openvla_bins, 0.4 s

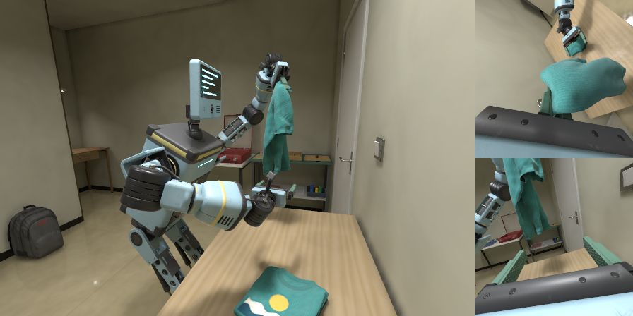R 150 103 827, 45 -24 86, 89 7 -45, 110. L 209 -300 973, 15 82 -55, -19 57 80, 5. Base. Camera 1346, -2 -98 -20

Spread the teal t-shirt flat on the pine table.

128 128 128 128 128 128 255 128 109 124 128 128 128 0 128 128 128
